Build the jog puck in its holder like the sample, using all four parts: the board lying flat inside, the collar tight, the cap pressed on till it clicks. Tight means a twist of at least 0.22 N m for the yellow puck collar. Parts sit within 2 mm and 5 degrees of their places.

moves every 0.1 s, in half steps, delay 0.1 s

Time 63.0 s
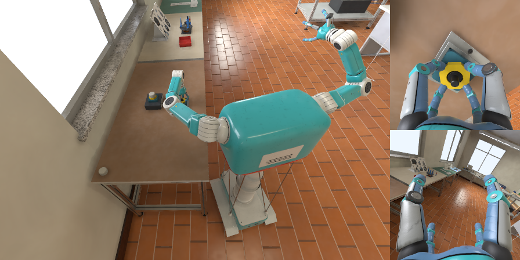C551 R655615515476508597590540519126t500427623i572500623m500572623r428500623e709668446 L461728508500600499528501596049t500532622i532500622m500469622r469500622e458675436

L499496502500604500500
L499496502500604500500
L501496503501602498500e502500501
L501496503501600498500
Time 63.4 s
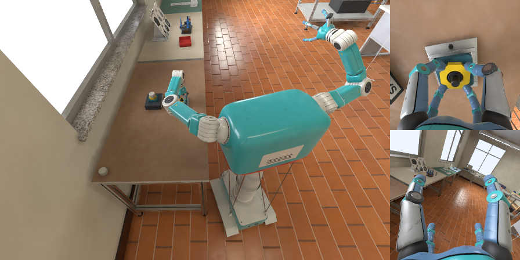C551 R655615515476508597590540519126t500427623i572500623m500572623r428500623e709668446 L461728508500600499588501548049t500532623i532500622m500469622r469500622e457673436

L501496503501602498500
L501496503500604500500
L502496501500602500500
L502496501501602498500
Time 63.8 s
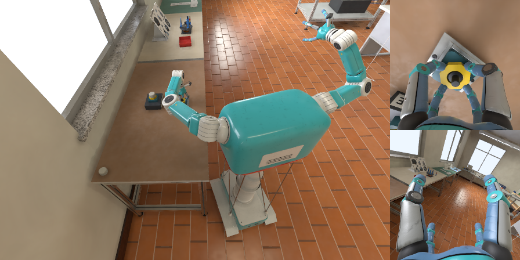C551 R655615515476508597590540519126t500427623i572500623m500572623r428500623e709668446 L461729508499600499597500474049t500532623i532500622m500469622r469500622e457673436

L502496501501604498500
L502496501500600500500
L502496501500586500500
L502496501500564500500
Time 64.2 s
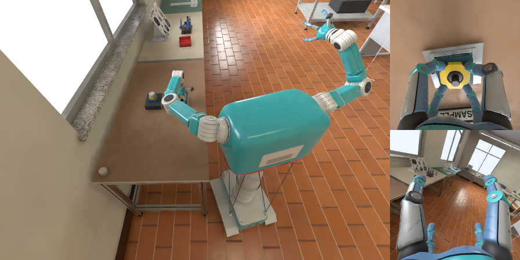C551 R655615515476508597590540519126t500427623i572500623m500572623r428500623e709668446 L461729508500600499553499415049t500532623i532500622m500470622r469500622e456671436

L502496501500536500500
hold
L502496501500502500500
hold
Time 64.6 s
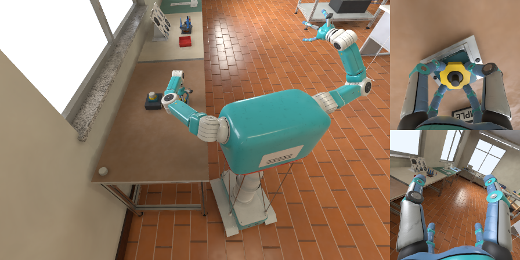C551 R655615515476508597590540519126t500427623i572500623m500572623r428500623e709668446 L461729508500600499532499405049t500532623i532500622m500470622r469500622e456671436

hold
Lt500490497i485499496m500514496r514499496
L502496501500496500500t500497499i495500499m500505499r505500499
L502496501500494500500t500501500i501500500m500499500r499500500
L502496501500490500500t500502500i502500500m500498500r498500500
L503496499500478500500t500503500i503500500m500497500r497500500
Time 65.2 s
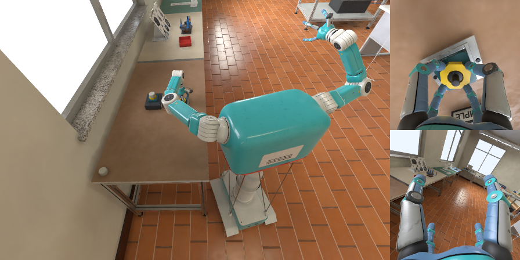C551 R655615515476508597590540519126t500427623i572500623m500572623r428500623e709668446 L461729508500600499533499406051t500534623i532500623m500469623r468500623e456671436

L501494498500462500500t500503500i504500500m500496500r497500500
L499494497502438501500t500508500i508500500m500491500r491500500
L499494497502416501500t500506500m500491500e499510497
L501496498500400500500i506500500r494500500
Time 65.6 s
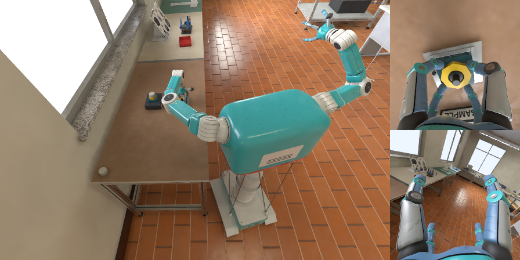C551 R655615515476508597590540519126t500427623i572500623m500572623r428500623e709668446 L461728508500600499559499419060t500538623i537500623m500464623r463500623e456671436

L501496498500390500500
L501494498499386502500t500501500
L501496498499384502500
L501496498502384501500
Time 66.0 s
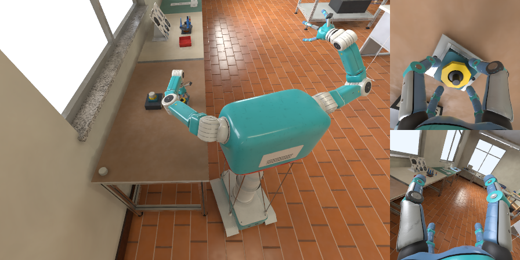C551 R655615515476508597590540519126t500427623i572500623m500572623r428500623e709668446 L461727508500600499599500486071t500542623i542500623m500458623r458500623e456672436

L501496498502384501500
L501496498500384500500e506512502
L501498498500384500500
L500498500500384500500
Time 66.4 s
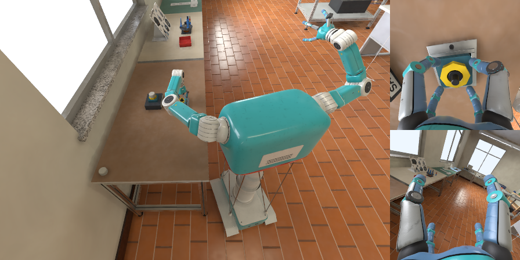C551 R655615515476508597590540519126t500427623i572500623m500572623r428500623e709668446 L461727508500600499574501567071t500543623i542500623m500458622r458500623e457674436

L501496498499386502500
L501496498499384502500
L501498498501384503500
L501498498502384501500e504516499
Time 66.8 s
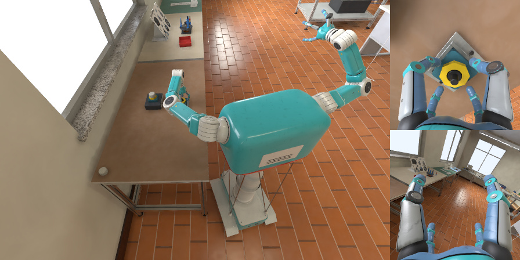C551 R655615515476508597590540519126t500427623i572500623m500572623r428500623e709668446 L461727508500600499496501600071t500543623i542500623m500458622r458500623e458675436

L501498498502384501500
L501500498500384500500
L500498500500386500500
L500500500499384502500
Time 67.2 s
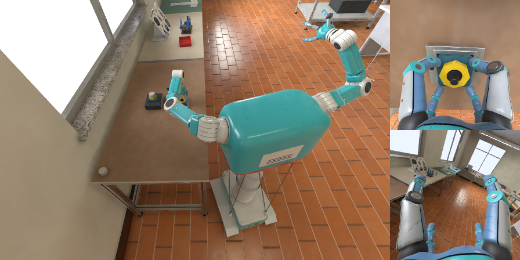C551 R655615515476508597590540519126t500427623i572500623m500572623r428500623e709668446 L461727508500600499421500561071t500543623i542500623m500458622r458500623e459678436

L501500498499386502500
L501500498500406500500
L501498498500430500500e507512498
L501498498500462500500
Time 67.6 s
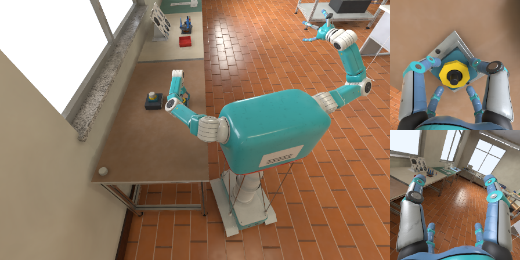C551 R655615515476508597590540519126t500427623i572500623m500572623r428500623e709668446 L461728508500600499401500485071t500543623i542500623m500458622r458500623e460679436

L501498498500488500500
hold
hold
L500496500500500500500t500492500i492500500m500508500r508500500
L500496500500498500500t500488500i488500500m500512500r512500500
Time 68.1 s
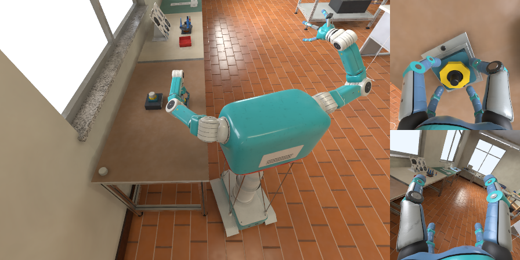C551 R655615515476508597590540519126t500427623i572500623m500572623r428500623e709668446 L461728508500600499405500468071t500543623i542500623m500458622r458500623e461681436

L502498501t500488500i488500500r512500500
L503498499502502501500t500498500i496500500m500504500r504500500
L503496499502502501500t500494498i489500497m500510498r510500497
Lt500487496i481500494m500517495r517500494
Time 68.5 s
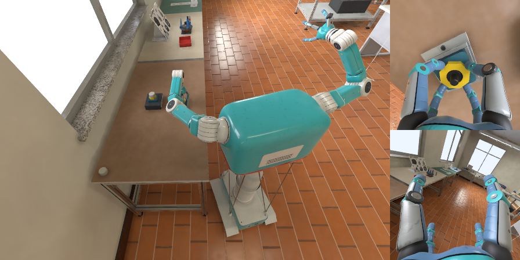C551 R655615515476508597590540519126t500427623i572500623m500572623r428500623e709668446 L461728508500600499405500468052t500533623i534500623m500467623r468500623e461681436

Lt500485495i479500493m500520493r519500493
L500496500500504500500m500518493
L500496500500528500500
L500496500500556500500
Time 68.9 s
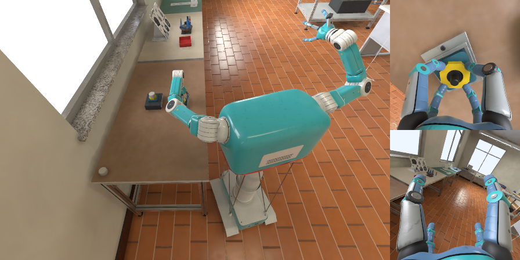C551 R655615515476508597590540519126t500427623i572500623m500572623r428500623e709668446 L461728508500600499404500472049t500532623i532500623m500470622r470500622e461681436

L500496500500582500500
L500496500500600500500
L500496500501608498500
L500496500501610498500
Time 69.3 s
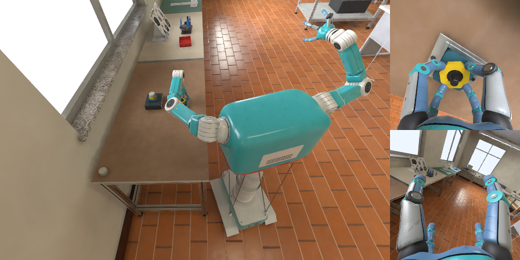C551 R655615515476508597590540519126t500427623i572500623m500572623r428500623e709668446 L461728508500600499407500536049t500532623i532500623m500470622r470500622e460679436

L500496500500610500500
L499496502500610500500
L499496502501610498500e500496500
L499496502501612498500
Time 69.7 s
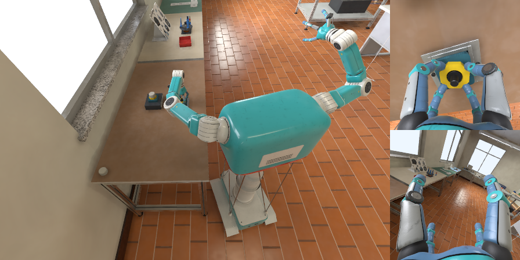C551 R655615515476508597590540519126t500427623i572500623m500572623r428500623e709668446 L461728508500600499463501593049t500531622i532500623m500469622r470500622e458676436

L499498502500610500500
L499496502501610498500
L499496502501610498500
L499496502503610499500
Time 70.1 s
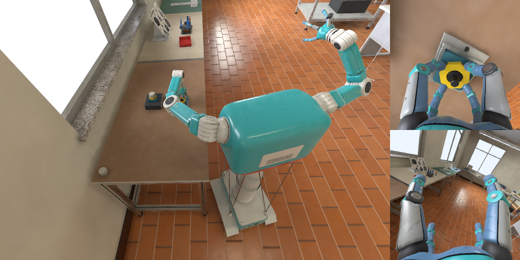C551 R655615515476508597590540519126t500427623i572500623m500572623r428500623e709668446 L461728508500600498543501590049t500531622i532500623m500469622r469500622e458675436

L501496503503612499500
L501496503500612500500
L501496503500610500500
L501496503501610498500e501500503
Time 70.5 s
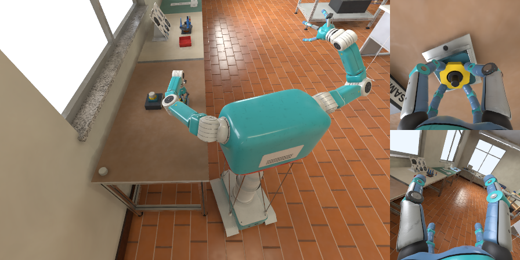C551 R655615515476508597590540519126t500427623i572500623m500572623r428500623e709668446 L461728508499600499596501529049t500531622i532500623m500469622r469500622e457673436

L501496503501610498500
L501498503500608500500
L501496503500590500500
L501496503500574500500
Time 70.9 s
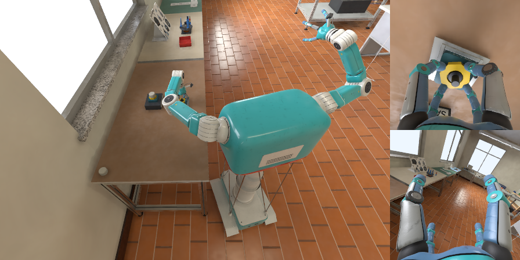C551 R655615515476508597590540519126t500427623i572500623m500572623r428500623e709668446 L461729508500600499588500452049t500532622i531500623m500469622r469500622e457672436

L501496503501560498500
L501496503501550498500
L502496501500544500500
L504496501502540501500
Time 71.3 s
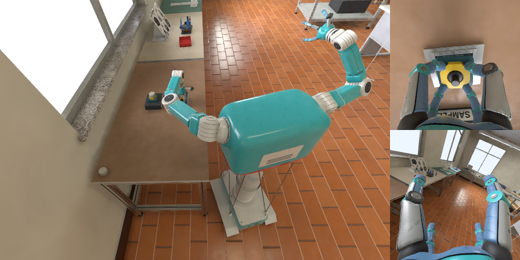C551 R655615515476508597590540519126t500427623i572500623m500572623r428500623e709668446 L461729508500600499559499420049t500532623i532500623m500470622r469500622e456671436

L503496503502534501500
L501496503500528500500
L501496503500516500500
hold
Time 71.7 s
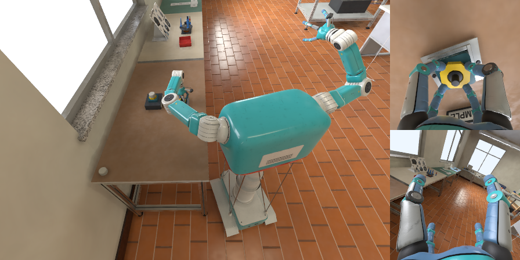C551 R655615515476508597590540519126t500427623i572500623m500572623r428500623e709668446 L461729508500600499540499408049t500532623i532500623m500470622r469500622e456671436

hold
L500498500500500500500
hold
hold
hold
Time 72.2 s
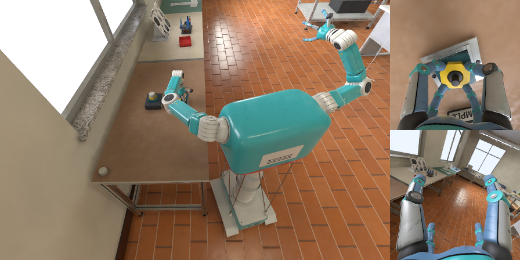C551 R655615515476508597590540519126t500427623i572500623m500572623r428500623e709668446 L461729508500600499540498408049t500532623i532500623m500470622r469500622e456671436

L500498500500500500500
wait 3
Li482501493m499517494r517501494
L502496501t500494498i491500497m500508498r508500498
L503496503502502501500t500501500i500500501m500500501r500500501
Lt500502500i501500500m500498500r498500500
L502496501t500502500i503500500m500497500r498500500
L502496501t500503500i504500500m500496500r498500500
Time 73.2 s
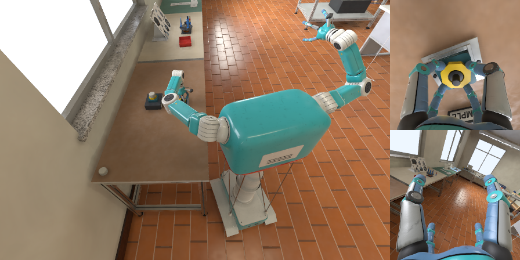C551 R655615515476508597590540519126t500427623i572500623m500572623r428500623e709668446 L461728508500600499540499408053t500535623i533500623m500468623r466500623e456671436

L500492500i504500500r498500499
L501472498t500502500
L498450493501498503500
L484428478509492505500i502500500m500497500r498500500
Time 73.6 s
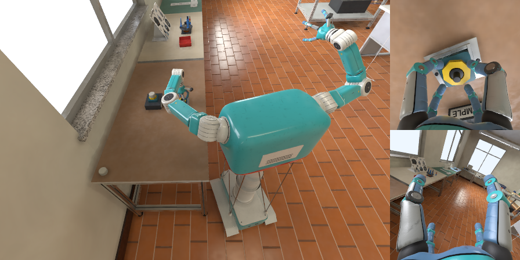C551 R655615515476508597590540519126t500427623i572500623m500572623r428500623e709668446 L461725508500600500540500408059t500538623i536500623m500465623r464500622e456670436

L469418457519484508500r498500501
L451434435528476511500m500497500r498500501
L438462416534468513500
L431480405532464510500t500501500
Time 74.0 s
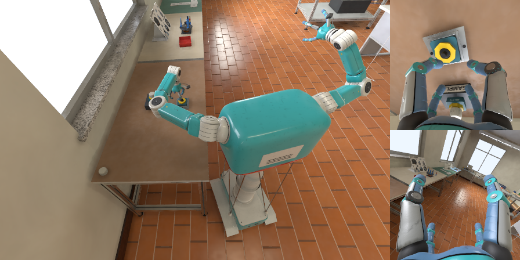C551 R655615515476508597590540519126t500427623i572500623m500572623r428500623e709668446 L452711498492598515552518416062t500538623i538500623m500463623r462500623e442664423

L430488403527464506500
L428494400518462501500
L423500397509460497500
L422504399504460495500
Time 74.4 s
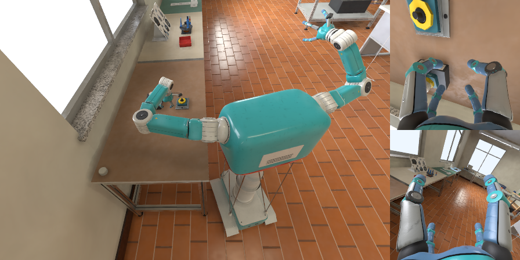C551 R655615515476508597590540519126t500427623i572500623m500572623r428500623e709668446 L436709477481594529572533439063t500539623i538500623m500462623r462500623e428659394

L421506402501462496500
L423506403501462496500
L424506401501460496500
L422506401501460498500
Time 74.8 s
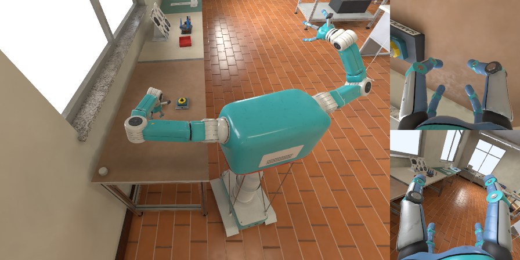C551 R655615515476508597590540519126t500427623i572500623m500572623r428500623e709668446 L419711455476594524588531464063t500539623i538500623m500462623r462500623e426648373

L422506401501460498500
L422506399503460499500
L422504399504460499500
L422504401504460499500
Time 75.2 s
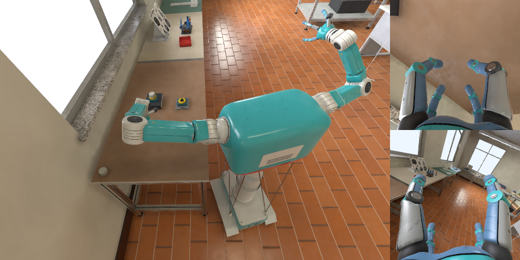C551 R655615515476508597590540519126t500427623i572500623m500572623r428500623e709668446 L401713433471594517595530493063t500539623i538500623m500462623r462500623e431633361

L422506401504460499500
L422506401504462499500
L421506398504460499500
L422506401504460501500
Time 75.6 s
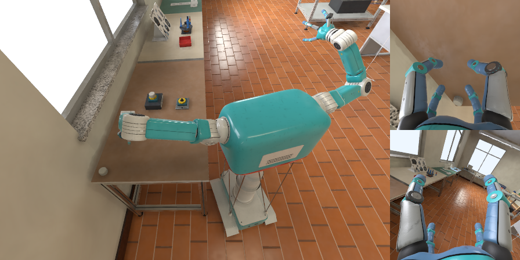C551 R655615515476508597590540519126t500427623i572500623m500572623r428500623e709668446 L384714411468594511593529523063t500539623i538500623m500462623r462500623e436624356

L422508401504462501500
L424512401506462500500
L424516401505460497500
L426522406504462493500
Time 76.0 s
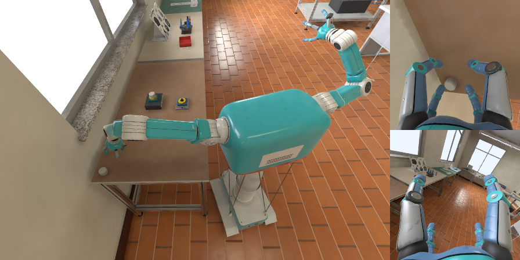C551 R655615515476508597590540519126t500427623i572500623m500572623r428500623e709668446 L367717389466594505582527551063t500539623i538500623m500462623r462500623e436624356

L430526414505466491500
L444522430504472493500
L463514451503480497500
L481506473501490498500
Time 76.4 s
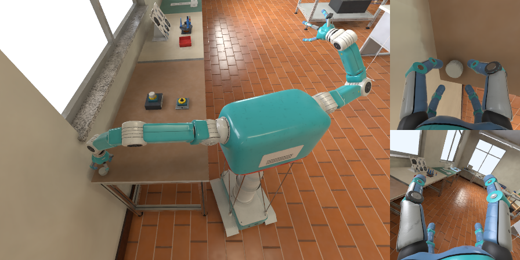C551 R655615515476508597590540519126t500427623i572500623m500572623r428500623e709668446 L353722372471596500569521569063t500539623i538500623m500462623r462500623e431635357

L491502489
L499500497
hold
hold
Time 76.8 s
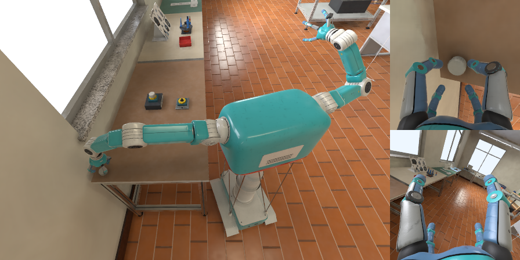C551 R655615515476508597590540519126t500427623i572500623m500572623r428500623e709668446 L351723370471596500567520571063t500539623i538500623m500462623r462500623e430639358

L498508499
L496526499499498502500
L494536498
L494538498
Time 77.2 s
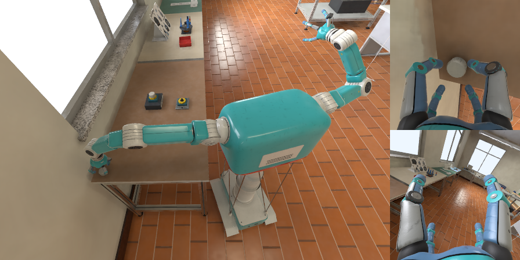C551 R655615515476508597590540519126t500427623i572500623m500572623r428500623e709668446 L351727370471596499566521572063t500539623i538500623m500462623r462500623e429641358

L494532498
L492526498
L494516500
hold
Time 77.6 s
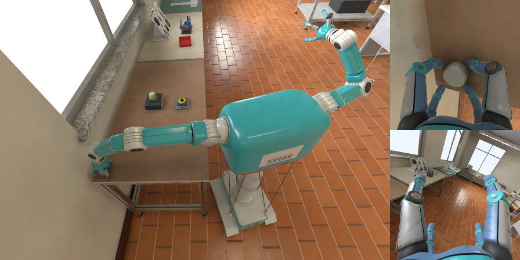C551 R655615515476508597590540519126t500427623i572500623m500572623r428500623e709668446 L349734370470596499566521572063t500539623i538500623m500462623r462500623e428647360

hold
L500500500502500501500t500499500i499500500m500501500r502500500
Lt500496500i496500500m500504500r505500500
hold
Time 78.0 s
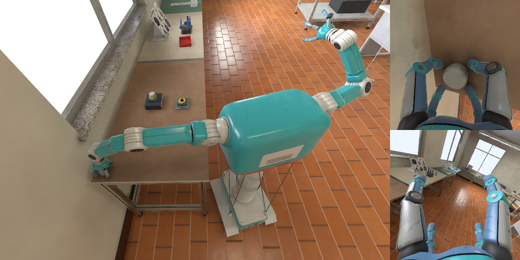C551 R655615515476508597590540519126t500427623i572500623m500572623r428500623e709668446 L349735370470595500566521572063t500538623i538500623m500462623r462500623e428649360

Lt500496500i496500500m500504500r505500500
Lt500496500i496500500m500504500r505500500
Lt500496500i496500500m500504500r505500500
Lt500496500i496500500m500504500r505500500
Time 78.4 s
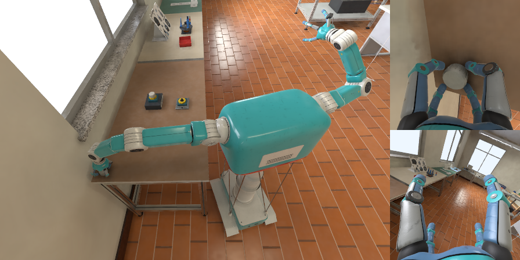C551 R655615515476508597590540519126t500427623i572500623m500572623r428500623e709668446 L349735370470595500566521572053t500533623i533500623m500467623r468500623e428649360

Lt500496500i496500500m500504500r505500500
Lt500496500i496500500m500504500r505500500
Lt500496500i496500500r505500500
L500486500t500496500i501500500m500499500r499500500
L500472500t500498499i495500499m500504499r506500498
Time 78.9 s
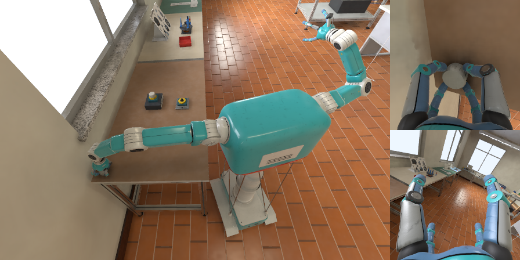C551 R655615515476508597590540519126t500427623i572500623m500572623r428500623e709668446 L349735370470596500566521572044t500528623i530500623m500471623r472500624e428649360

L501460498t500492497i486500495m500513496r514500494
L501454498t500487495i478500492m500522492r522500491
L500458500t500487494i478500491m500522491r522500490
L500470500t500487495r521500491
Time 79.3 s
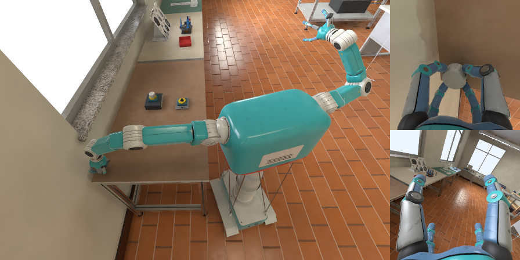C551 R655615515476508597590540519126t500427623i572500623m500572623r428500623e709668446 L349726370470595500566521572040t500526622i528500623m500472622r474500623e429643359

L500484500
Lt500488495
hold
hold
L512492514499506502500
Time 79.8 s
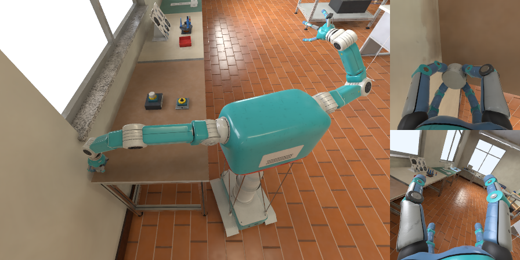C551 R655615515476508597590540519126t500427623i572500623m500572623r428500623e709668446 L349724370470595500566521572040t500526622i528500623m500472622r474500623e429641359

L528484532499510502500
L546476554501514504500
L560472571500518506500
L569470582500522506500
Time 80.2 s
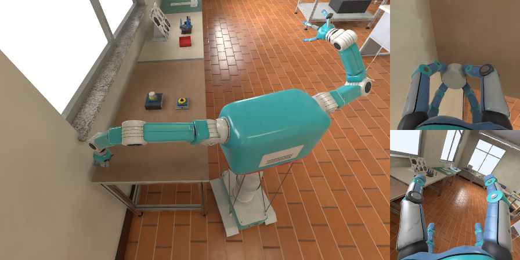C551 R655615515476508597590540519126t500427623i572500623m500572623r428500623e709668446 L356720379468595502572523566040t500526622i528500623m500472622r474500623e432634357

L573472588498524506500
L575478590499524504500
L574482592500524500500e508486496
L576484593499526497500
